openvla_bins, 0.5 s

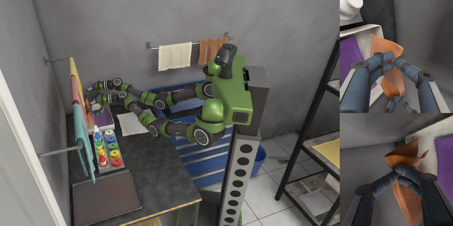R -581 -113 1788, -76 58 29, 64 57 51, 0, tips 0 -5 144, 12 6 146, -12 9 144. L -516 -14 1646, -76 56 32, -64 -59 -49, 0, tips 0 3 145, 12 -12 146, -12 -12 145. Base. Camera 1104, 0 -82 -58

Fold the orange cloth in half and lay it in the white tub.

113 142 131 125 114 142 0 128 128 128 128 128 128 128 128 128 113 142 132 126 121 148 0 128 128 128 128 128 128 128 128 128 128 128 128
